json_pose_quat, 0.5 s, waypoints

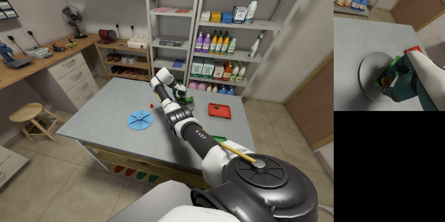R 566 -474 919, -7 1 -100, -19 -98 1, 9, tips 14 30 125, 15 62 126, 7 45 63, -10 42 56, -22 42 51. Base. Head -33 45. Camera 75 -48 1460, 57 -38 -73, -54 -84 2
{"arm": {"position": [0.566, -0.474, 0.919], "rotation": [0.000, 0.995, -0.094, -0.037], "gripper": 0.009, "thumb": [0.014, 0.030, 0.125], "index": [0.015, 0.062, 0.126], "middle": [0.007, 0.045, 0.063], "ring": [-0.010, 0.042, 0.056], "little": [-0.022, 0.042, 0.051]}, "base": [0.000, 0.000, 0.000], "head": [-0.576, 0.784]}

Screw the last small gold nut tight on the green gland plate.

{"arm": {"position": [0.569, -0.474, 0.920], "rotation": [0.037, 0.962, 0.226, -0.146], "gripper": 0.018, "thumb": [0.014, 0.024, 0.125], "index": [0.015, 0.069, 0.126], "middle": [0.007, 0.043, 0.070], "ring": [-0.010, 0.040, 0.062], "little": [-0.022, 0.040, 0.056]}}
